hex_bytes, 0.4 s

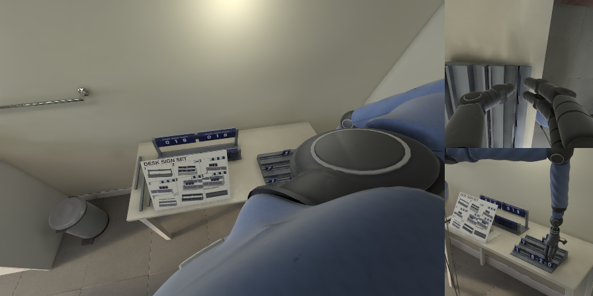R 550 866 516, 0 100 -6, 17 -6 -98, 16, tips 0 -20 176, 15 18 178, -15 18 178. Base. Head -41 52. Camera 954, 0 79 61, 100 1 0

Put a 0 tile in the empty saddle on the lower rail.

7FF7F5912800800800F7A80084D7FF80079E8038007B9803800800800800800
